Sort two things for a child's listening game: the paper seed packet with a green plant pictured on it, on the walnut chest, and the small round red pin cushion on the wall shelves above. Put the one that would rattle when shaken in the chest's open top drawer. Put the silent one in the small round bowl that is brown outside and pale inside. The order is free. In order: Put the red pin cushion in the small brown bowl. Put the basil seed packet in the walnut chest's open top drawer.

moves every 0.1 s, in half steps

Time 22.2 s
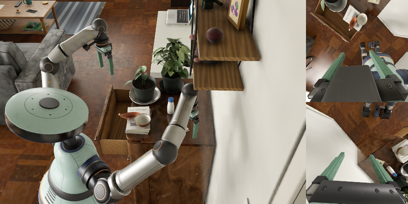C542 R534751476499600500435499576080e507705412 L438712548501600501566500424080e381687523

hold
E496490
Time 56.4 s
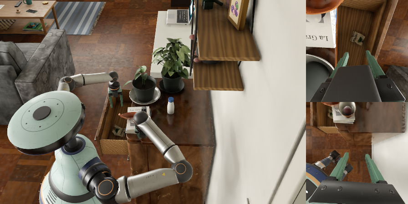C542 R487782494506594534599500484053e523742417 L434824605500600500402500482055e377748566

E512516
E532544
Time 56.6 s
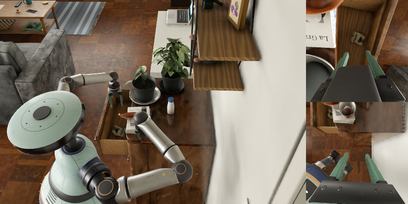C542 R487782494506594534599500484053e523742417 L434824605500600500402500482055e377748566

E555577
E572601
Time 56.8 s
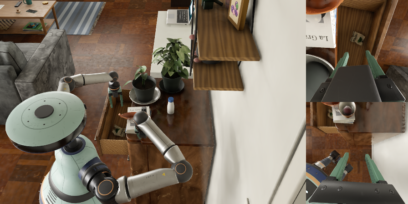C542 R487782494506594534599500484053e523742417 L434824605500600500402500482055e377748566

E576606
E567593
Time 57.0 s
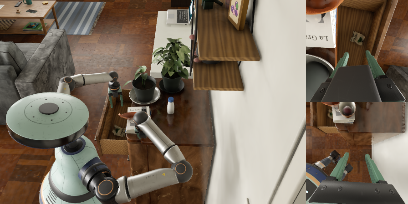C542 R487782494506594534599500484053e523742417 L434824605500600500402500482055e377748566

E545562
hold
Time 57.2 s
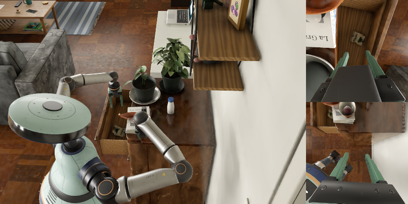C542 R487782494506594534599500484053e523742417 L434824605500600500402500482055e377748566

hold
hold
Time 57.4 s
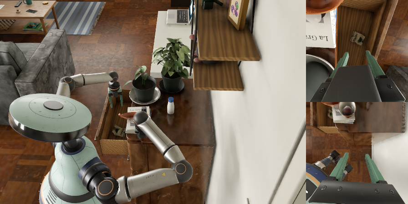C542 R487782494506594534599500484053e523742417 L434824605500600500402500482055e377748566

hold
hold
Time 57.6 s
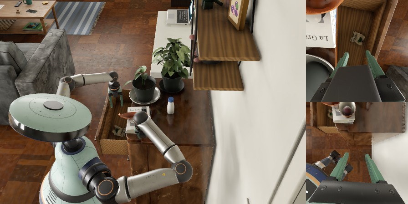C542 R487782494506594534599500484053e523742417 L434824605500600500402500482055e377748566

hold
hold
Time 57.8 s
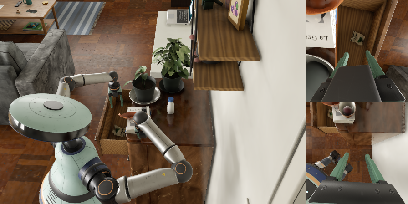C542 R487782494506594534599500484053e523742417 L434824605500600500402500482055e377748566

hold
hold
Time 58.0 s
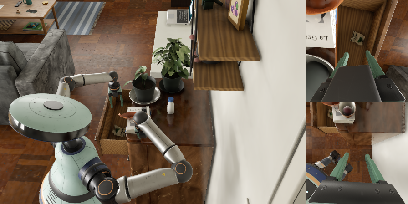C542 R487782494506594534599500484053e523742417 L434824605500600500402500482055e377748566

done
